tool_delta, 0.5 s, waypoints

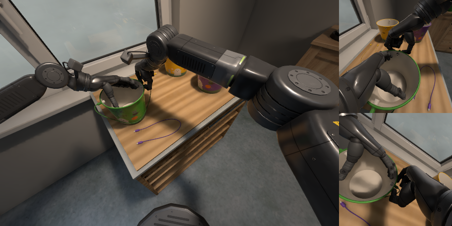R -119 333 410, -11 99 -10, -61 1 79, 10, tips 18 29 107, 18 65 108, 7 43 73, -10 41 64, -21 39 58. L -181 341 349, 54 82 -22, -37 0 -93, 96, tips 12 14 120, 20 -120 114, 5 -119 116, -12 -121 111, -28 -116 94. Base. Head 9 34. Camera 461, -3 78 62, 100 4 0

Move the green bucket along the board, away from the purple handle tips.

R498500482500500500499t500499500i500500500m500500500r500499502l500500501 L499500502500500500500t503517491i500497497m500494497r499496498l498494494 B500500500
